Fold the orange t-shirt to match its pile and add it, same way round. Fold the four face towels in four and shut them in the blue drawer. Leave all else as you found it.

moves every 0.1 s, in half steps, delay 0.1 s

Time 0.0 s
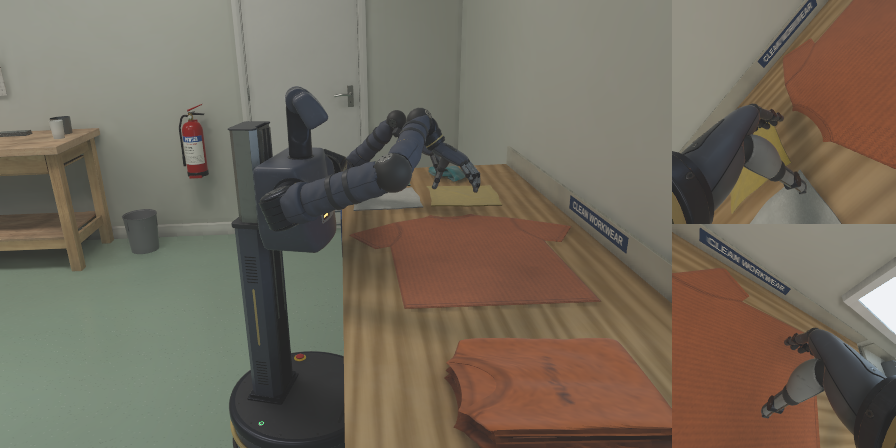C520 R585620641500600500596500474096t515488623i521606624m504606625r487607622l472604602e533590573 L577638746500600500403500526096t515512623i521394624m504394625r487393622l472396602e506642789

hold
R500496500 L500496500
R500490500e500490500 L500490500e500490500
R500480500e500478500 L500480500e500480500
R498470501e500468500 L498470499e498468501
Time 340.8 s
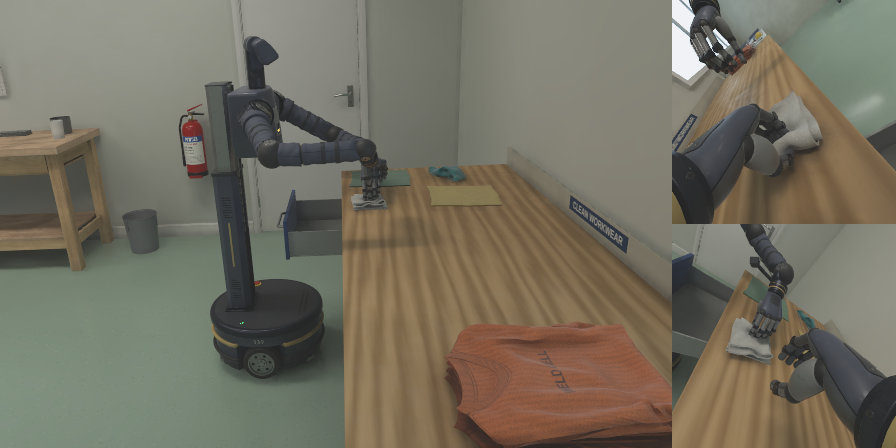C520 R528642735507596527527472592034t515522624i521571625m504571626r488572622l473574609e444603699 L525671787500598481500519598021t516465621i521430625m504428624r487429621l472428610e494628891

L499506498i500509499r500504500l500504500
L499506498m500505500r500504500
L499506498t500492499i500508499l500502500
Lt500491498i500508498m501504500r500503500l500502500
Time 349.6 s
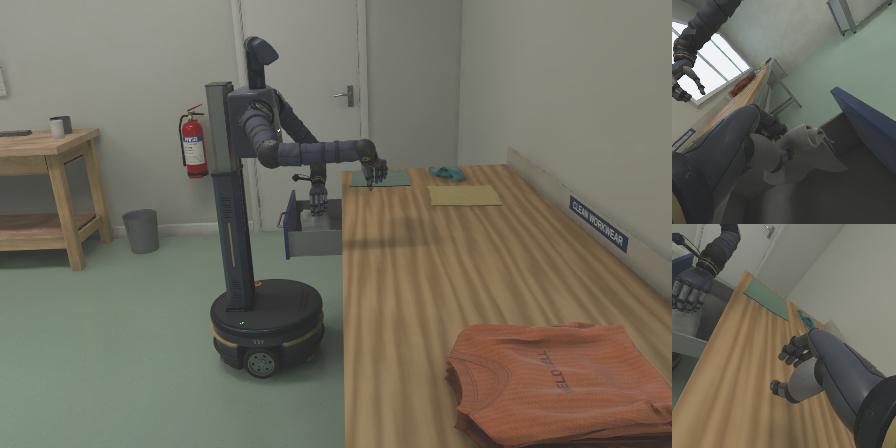C520 R528642735507596527527472592034t515522624i521571625m504571626r488572622l473574609e444603699 L471691799500591460500540591010t517462623i521437625m504437625r488442622l473441609e466649919

hold
L500500500
hold
hold
hold
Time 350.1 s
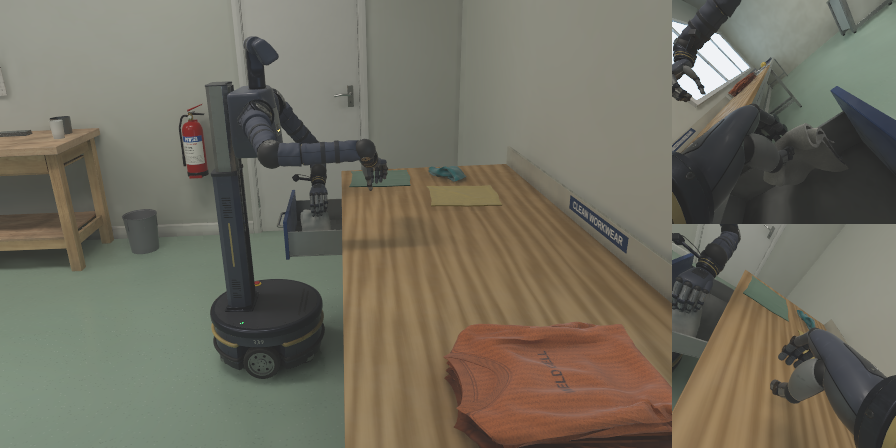C520 R528642735507596527527472592034t515522624i521571625m504571626r488572622l473574609e444603699 L471691799500591460500540591010t517462623i521437625m504437625r488442622l473441609e466649919

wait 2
L500504500
L500512500
L499522502
L499528504
L500530506
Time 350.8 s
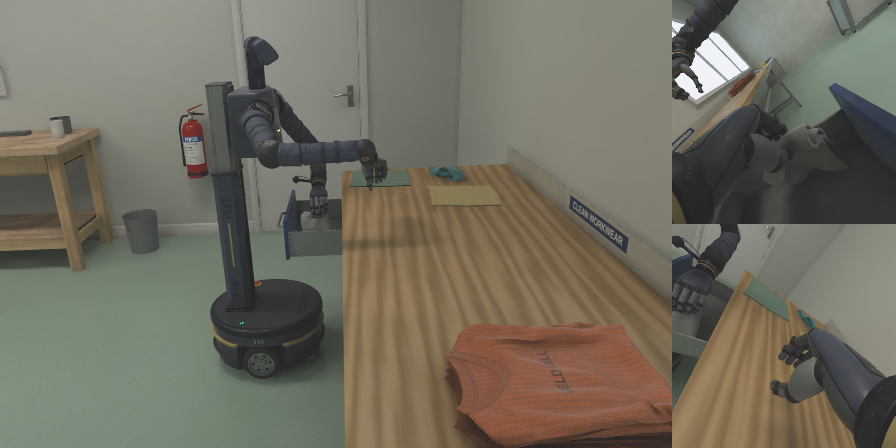C520 R528642735507596527527472592034t515522624i521571625m504571626r488572622l473574609e444603699 L471694799500591460500540591010t517462623i521437625m504437625r488442622l473441609e466649919

L500530508
L501528516
L501522525498500501500
L499518532
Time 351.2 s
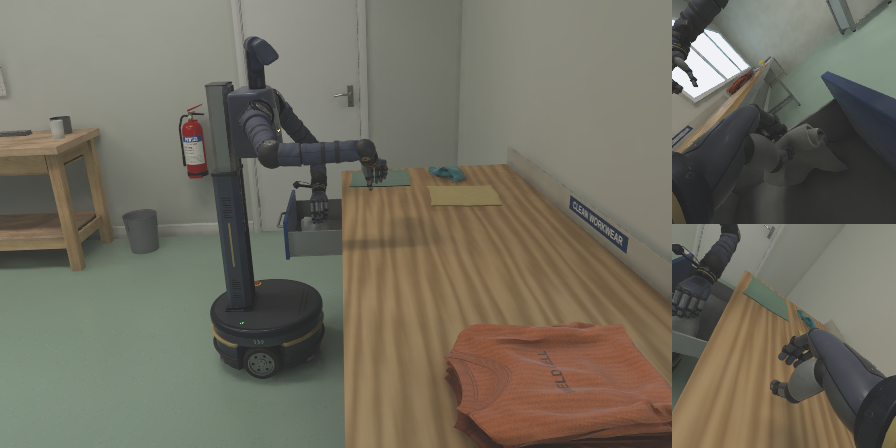C520 R528642735507596527527472592034t515522624i521571625m504571626r488572622l473574609e444603699 L471700801500591460500540591010t517462623i521437625m504437625r488442622l473441609e466649920

L500518535
L500520535498500501500i500512497
L500520534
L500520534496500499500
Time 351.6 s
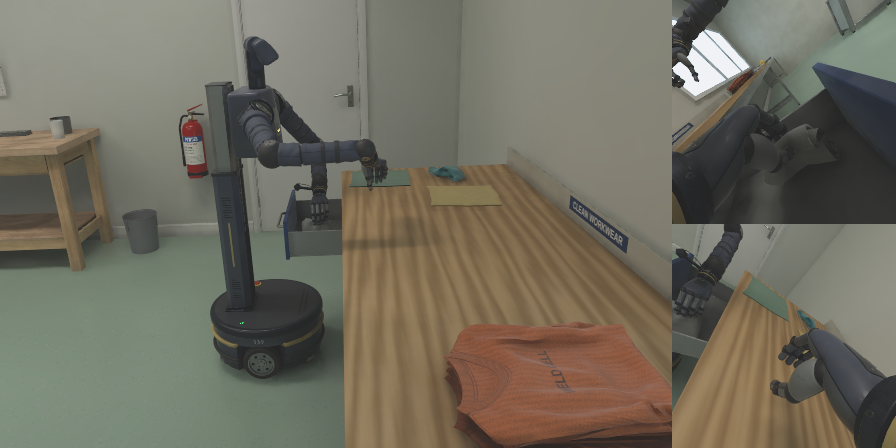C520 R528642735507596527527472592034t515522624i521571625m504571626r488572622l473574609e444603699 L471704808500591458500542591010t517462623i521437625m504437625r488442622l473441609e467645925

L502522533m501506498
L501524531498500501500r500502500l500501500
L500524529498500501500t500485494
L500524529498500501500i499512496
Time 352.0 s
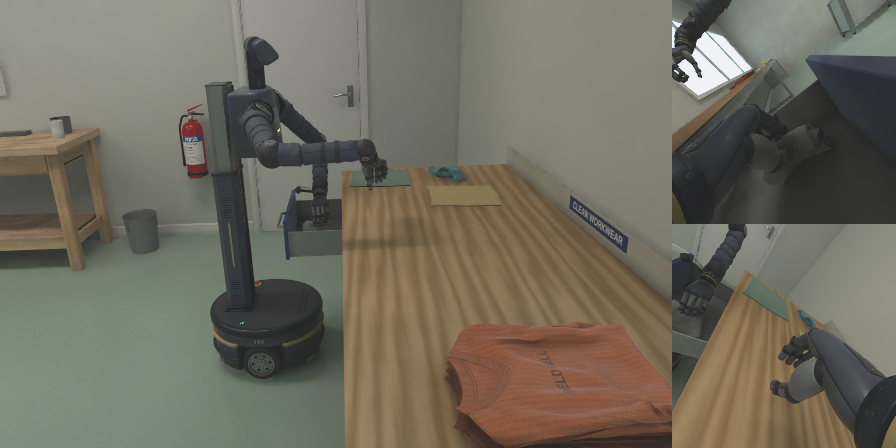C520 R528642735507596527527472592034t515522624i521571625m504571626r488572622l473574609e444603699 L471709815500590456500544590010t517462623i522437626m504438625r488442622l473441609e471640928

L500524527498500501500
L499526525498500501500r500501499
L499528525
L499528525498500499500
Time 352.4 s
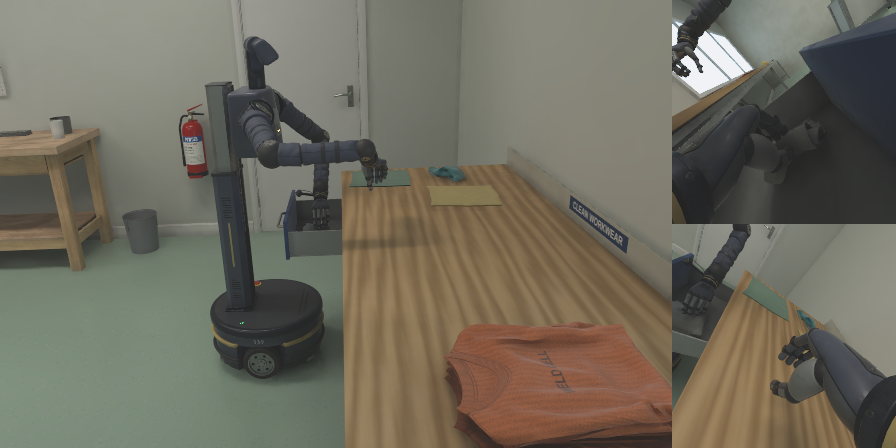C520 R528642735507596527527472592034t515522624i521571625m504571626r488572622l473574609e444603699 L471715821500589455500545589010t518462623i522437626m504438625r488443622l473442609e474636929

L499528523
L499528519
L501526516
L500518513
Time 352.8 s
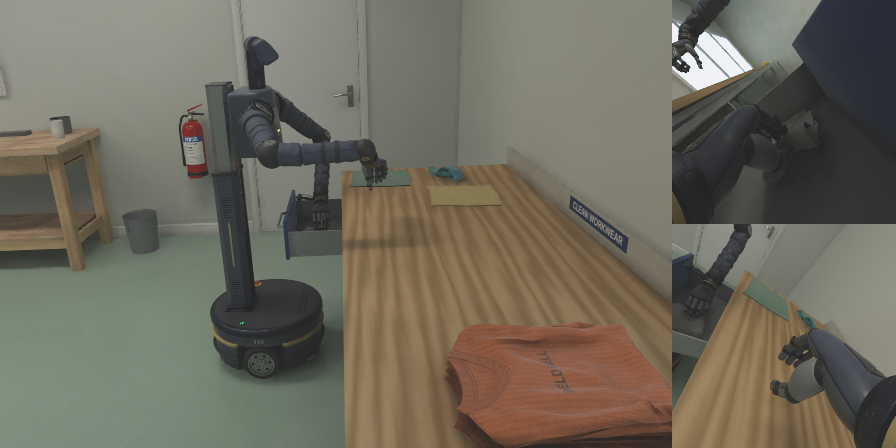C520 R528642735507596526527472592034t515522624i521571625m504571626r488572622l473574609e444603699 L471721826500589454500546589010t518462623i522437626m504438625r488443622l473442609e476636928

L500512506
L499506502
hold
hold
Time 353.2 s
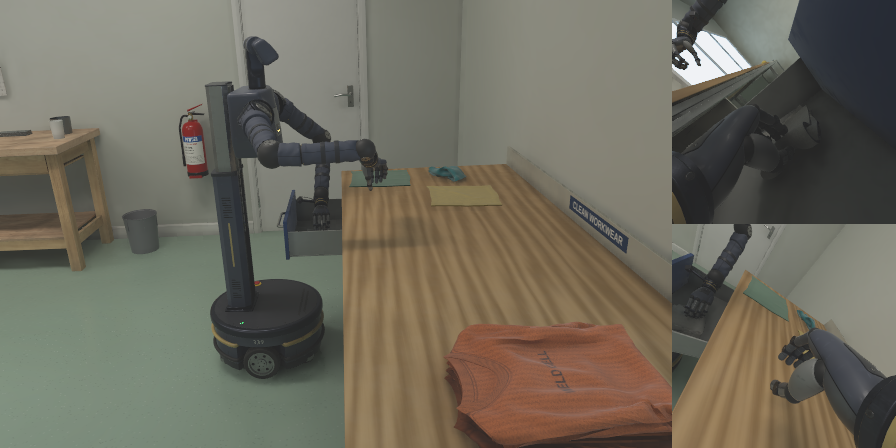C520 R528642735507596526527472592034t515522624i521571625m504571626r488572622l473574609e444603699 L471724828500589454500546589010t518462623i522437626m504438625r488443622l473442609e476636927

L501500502498500501500
hold
L500500500
Lt500485495m500506498
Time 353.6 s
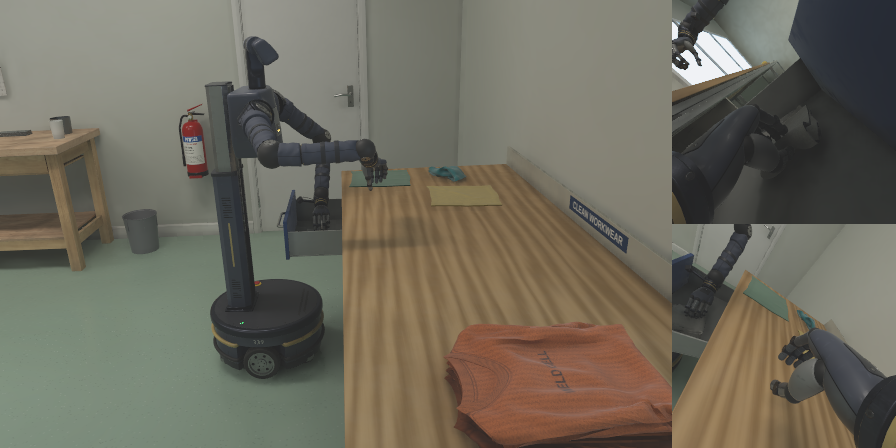C520 R528642735507596527527472592034t515522624i521571625m504571626r488572622l473574609e444603699 L470724828500588453500547588010t518462623i522437626m504438625r488443622l473442609e476636927

L501500502t499491497i499509497m500504498r500499500l500498500
L499500504t498501500i499502499m500500499r500495500l500493500
L500500506t498510501i500496500m500496500r500491500l499490500
L499500504t498509501i500498500m500497500l500493500
L501500504t498511500i500494499m500494500r500492500l500492500
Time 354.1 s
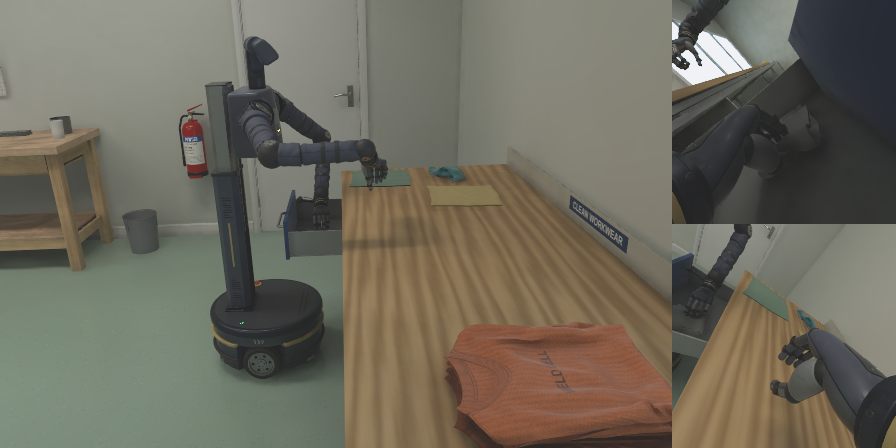C520 R528642735507596527527472592034t515522624i521571625m504571626r488572622l473574609e444603699 L470724829500588453500547588019t516469624i521435626m504435625r488436622l472434610e476636927

L502498506t498507500i500496499m500496500r500496500l500496500
L500496506t499508500i500495500m500495500r500495500l500494500
L499496504t500504500i500496500m500496500r500496500l500496500
L499498504i500496500m500496500r500495500l500495500
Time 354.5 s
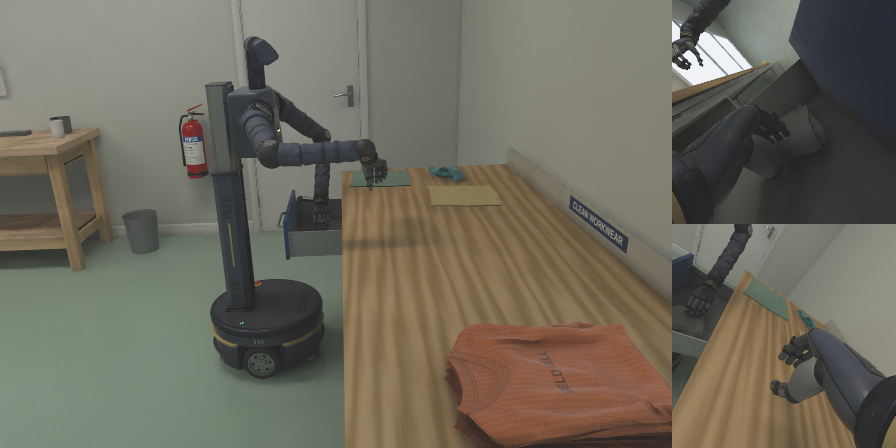C520 R528642735507596527527472592034t515522624i521571625m504571626r488572622l473574609e444603699 L470723830500588453500547588034t514479624i521430625m504429625r487429622l472427610e476635928

L500498506t501502500i500496500m500496500r500496500l500496500
L500498506t500502500i500496500m500496500r500496500l500496500
L502498506t500504500i500496500m500496500r500496500l500496500
L500498506i500496500m500497500r500496500l500496500
